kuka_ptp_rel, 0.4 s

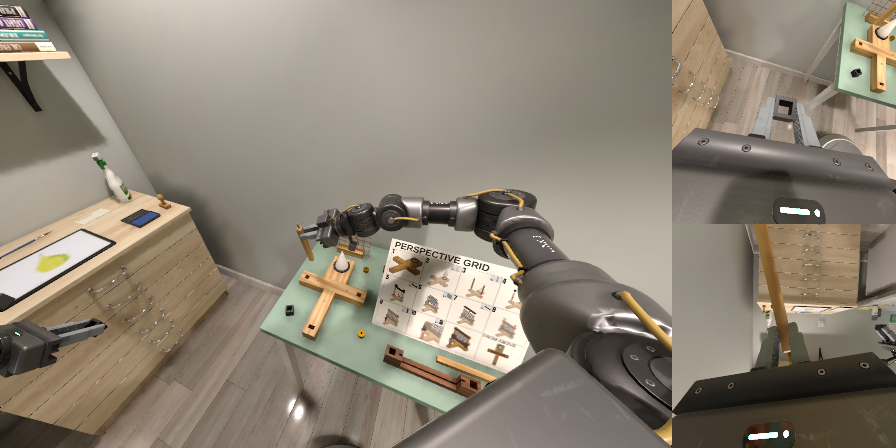R joints 76 46 -93 99 -16 -8 67, 661 -152 1046, 58 66 -48, -81 55 -22, 15. L joints 32 58 -16 104 -70 -8 -112, 564 377 1027, 54 -48 -70, -66 -75 0, 26. Torso joints 815. Base. Head -23 39. Camera 129 -33 1522, 71 -30 -63, -39 -92 0

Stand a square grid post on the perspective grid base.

R: PTP_REL {A1 -6.24, A2 -1.39, A3 0.31, A4 -5.29, A5 6.56, A6 4.55, A7 6.27}
R: GRIP(0.0)
L: GRIP(1.4)
